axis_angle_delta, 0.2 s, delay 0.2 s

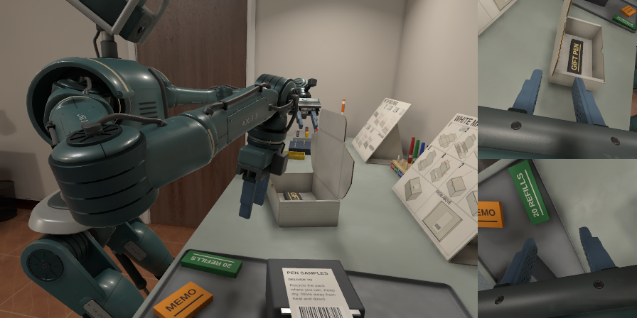R 367 -267 932, -15 7 -99, 46 89 -1, 56. L 597 216 1009, -1 -82 -57, -100 0 2, 40. Base. Camera 319 -783 1165, 4 96 -27, 100 -4 1

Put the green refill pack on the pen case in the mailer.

right position: -5.3 -2.1 -3.4; rotation: 0.04 0.08 1.00 6.5
left position: 0.0 0.0 0.0
base: 0.0 0.0 0.0
